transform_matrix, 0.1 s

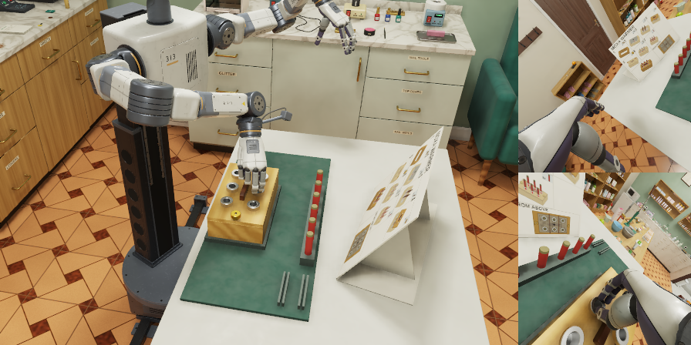R 512 -107 976, 0 0 -100, 70 -71 0, 11, tips 15 34 124, 20 60 125, 4 61 125, -10 40 66, -22 39 59. L 403 424 1194, 0 0 -100, -100 0 0, 96, tips 15 12 123, 21 -106 124, 4 -106 125, -13 -107 122, -28 -104 102. Base. Camera 1189 -981 1810, -50 64 -58, 78 62 2
right matrix: 0.713 0.701 0.002 0.512 0.701 -0.713 0.002 -0.107 0.003 0.000 -1.000 0.976; gripper: 0.011; thumb: 0.015 0.034 0.124; index: 0.020 0.060 0.125; middle: 0.004 0.061 0.125; ring: -0.010 0.040 0.066; little: -0.022 0.039 0.059
left matrix: -0.001 -1.000 0.001 0.403 -1.000 0.001 0.001 0.424 -0.001 -0.001 -1.000 1.194; gripper: 0.096; thumb: 0.015 0.012 0.123; index: 0.021 -0.106 0.124; middle: 0.004 -0.106 0.125; ring: -0.013 -0.107 0.122; little: -0.028 -0.104 0.102
base: 0.000 0.000 0.000

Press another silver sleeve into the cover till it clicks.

right matrix: 0.713 0.701 0.000 0.512 0.701 -0.713 -0.001 -0.106 -0.001 0.001 -1.000 0.958; thumb: 0.016 0.035 0.124; index: 0.021 0.061 0.126; little: -0.021 0.039 0.059
left matrix: 0.000 -1.000 0.000 0.403 -1.000 0.000 0.000 0.425 0.000 0.000 -1.000 1.193
